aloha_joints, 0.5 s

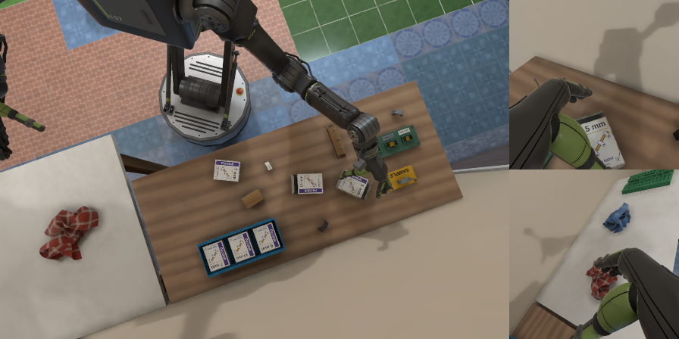R joints 68 54 -47 139 -136 88 -44, 470 -137 327, 52 69 -50, 74 -66 -13, 96, tips 15 -12 123, 21 106 124, 4 106 125, -13 107 122, -28 104 102. L joints 1 37 60 86 27 -72 38, 328 737 81, 53 -8 -85, -15 -99 0, 96, tips 15 19 119, 21 -110 122, 4 -114 121, -12 -115 118, -28 -110 98. Torso joints 419. Base. Camera 430 421 974, -7 -2 -100, -27 96 0
[0.013, 0.654, 1.046, 1.504, 0.469, -1.252, 0.655, 1.00, 0.015, 0.019, 0.119, 0.021, -0.110, 0.122, 0.004, -0.114, 0.121, -0.012, -0.115, 0.118, -0.028, -0.110, 0.098, 1.187, 0.938, -0.823, 2.420, -2.380, 1.536, -0.764, 1.00, 0.015, -0.012, 0.123, 0.021, 0.106, 0.124, 0.004, 0.106, 0.125, -0.013, 0.107, 0.122, -0.028, 0.104, 0.102, 0.419, 0.000, 0.000, 0.000]

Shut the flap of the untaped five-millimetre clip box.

[0.001, 0.591, 1.038, 1.421, 0.473, -1.119, 0.594, 1.00, 0.015, 0.014, 0.122, 0.021, -0.101, 0.125, 0.004, -0.109, 0.124, -0.013, -0.108, 0.121, -0.028, -0.101, 0.104, 1.187, 0.938, -0.823, 2.420, -2.380, 1.535, -0.765, 1.00, 0.015, -0.012, 0.123, 0.021, 0.106, 0.124, 0.004, 0.106, 0.125, -0.013, 0.107, 0.122, -0.028, 0.104, 0.102, 0.419, 0.000, 0.000, 0.000]
